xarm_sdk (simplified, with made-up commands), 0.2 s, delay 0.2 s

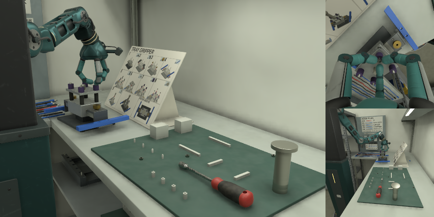R 385 -401 149, 0 0 -100, -42 91 0, 13, tips 0 -15 136, 13 7 136, -13 8 136. Base. Camera -711 -10 361, 82 -51 -26, -53 -85 0
arm.set_servo_cartesian([384.7, -401.4, 149.5, 179.9, 0.1, -155.2])
arm.set_gripper_position(77)
arm.move_thumb(0.0, -15.2, 136.3)
arm.move_index(12.6, 7.3, 136.4)
arm.move_middle(-13.2, 7.6, 136.3)
base.move(0.0, 0.0, 0.0)

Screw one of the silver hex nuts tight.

arm.set_servo_cartesian([384.5, -401.2, 149.5, 179.9, 0.2, -155.3])
arm.set_gripper_position(5)
arm.move_thumb(0.0, -10.4, 136.5)
arm.move_index(6.6, 3.1, 136.5)
arm.move_middle(-7.1, 4.4, 136.4)
base.move(0.1, 0.0, 0.0)
